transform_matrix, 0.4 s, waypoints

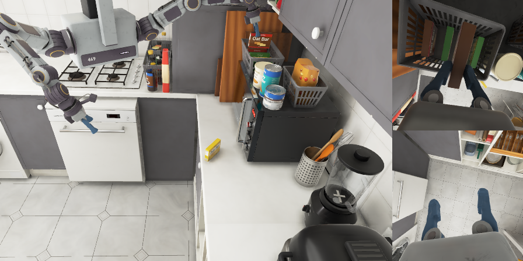R 395 -217 306, 8 48 -87, 99 -11 3, 72. L 356 677 516, 20 30 -93, 83 -55 0, 20. Base. Camera 1319 -406 957, -63 48 -61, 58 82 5
right matrix: 0.080 0.994 0.081 0.395 0.871 -0.109 0.478 -0.217 0.484 0.032 -0.875 0.306; gripper: 0.072
left matrix: 0.516 0.833 0.197 0.356 0.778 -0.553 0.299 0.677 0.358 -0.001 -0.934 0.516; gripper: 0.020
base: 0.000 0.000 0.000

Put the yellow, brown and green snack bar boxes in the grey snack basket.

right matrix: 0.080 0.994 0.080 0.395 0.872 -0.108 0.478 -0.217 0.483 0.031 -0.875 0.306
left matrix: 0.506 0.838 0.204 0.366 0.778 -0.545 0.311 0.695 0.372 0.001 -0.928 0.452; gripper: 0.000
